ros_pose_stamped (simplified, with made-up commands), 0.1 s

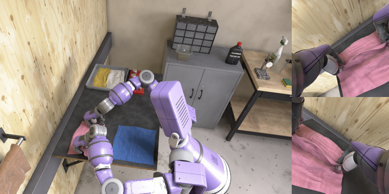R 623 -174 917, 0 0 -100, 100 -3 0, 0, tips 16 35 125, 21 50 125, 4 51 126, -12 47 122. L 615 4 938, -1 0 -100, -100 0 1, 0, tips 16 -41 123, 22 -56 125, 4 -55 124, -12 -52 122. Base. Camera 294 620 1980, 0 -73 -69, -99 -9 9
right_pose: {position: {x: 0.6225, y: -0.1743, z: 0.9171}, orientation: {x: -0.717, y: -0.697, z: 0.000, w: 0.001}}
right_gripper: {position: 0.0005}
right_thumb: {thumb_x: 0.0160, thumb_y: 0.0349, thumb_z: 0.1253}
right_index: {index_x: 0.0211, index_y: 0.0497, index_z: 0.1253}
right_middle: {middle_x: 0.0042, middle_y: 0.0509, middle_z: 0.1257}
right_ring: {ring_x: -0.0124, ring_y: 0.0467, ring_z: 0.1219}
left_pose: {position: {x: 0.6155, y: 0.0039, z: 0.9378}, orientation: {x: 0.708, y: -0.706, z: -0.002, w: 0.005}}
left_gripper: {position: 0.0000}
left_thumb: {thumb_x: 0.0161, thumb_y: -0.0412, thumb_z: 0.1228}
left_index: {index_x: 0.0216, index_y: -0.0557, index_z: 0.1251}
left_middle: {middle_x: 0.0036, middle_y: -0.0550, middle_z: 0.1240}
left_ring: {ring_x: -0.0120, ring_y: -0.0516, ring_z: 0.1218}
base: {forward: 0.0000, left: 0.0000, turn_left: 0.000}

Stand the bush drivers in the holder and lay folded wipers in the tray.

right_pose: {position: {x: 0.6225, y: -0.1743, z: 0.9241}, orientation: {x: -0.717, y: -0.697, z: 0.000, w: 0.001}}
right_gripper: {position: 0.0000}
right_thumb: {thumb_x: 0.0169, thumb_y: 0.0543, thumb_z: 0.1185}
right_index: {index_x: 0.0203, index_y: 0.0423, index_z: 0.1216}
right_middle: {middle_x: 0.0045, middle_y: 0.0461, middle_z: 0.1230}
right_ring: {ring_x: -0.0124, ring_y: 0.0466, ring_z: 0.1219}
left_pose: {position: {x: 0.6165, y: 0.0040, z: 0.9418}, orientation: {x: 0.708, y: -0.706, z: -0.002, w: 0.005}}
left_thumb: {thumb_x: 0.0167, thumb_y: -0.0501, thumb_z: 0.1196}
left_index: {index_x: 0.0208, index_y: -0.0480, index_z: 0.1222}
left_middle: {middle_x: 0.0038, middle_y: -0.0531, middle_z: 0.1231}
left_ring: {ring_x: -0.0120, ring_y: -0.0515, ring_z: 0.1218}
base: {forward: 0.0000, left: -0.0001, turn_left: 0.000}
